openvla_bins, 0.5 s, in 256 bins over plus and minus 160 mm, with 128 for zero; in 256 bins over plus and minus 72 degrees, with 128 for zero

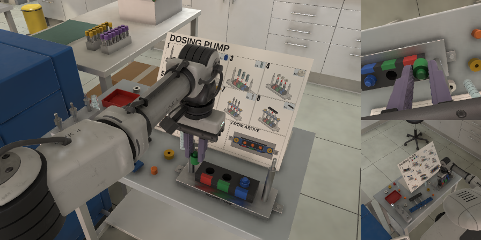R 34 77 655, 0 80 60, -89 -27 37, 21. Base. Camera 579, -1 -79 -61

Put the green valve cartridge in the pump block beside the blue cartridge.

182 134 132 128 148 142 29 128 128 128
